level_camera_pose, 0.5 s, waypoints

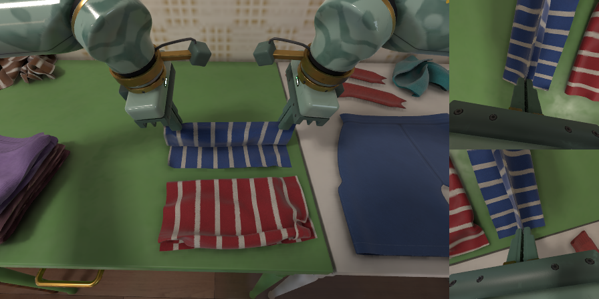R 119 279 305, -13 96 24, 1 -24 97, 2. L -96 278 301, 14 96 24, 2 24 -97, 2. Base. Head 0 50. Camera 1159, 0 77 64, 100 0 0
R530570326487596524501476597002 L476569325514596524502524403002 B500500500 E500500

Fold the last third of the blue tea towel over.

R530580318486595529502471596000 L476580317514594530502530405000 E503499
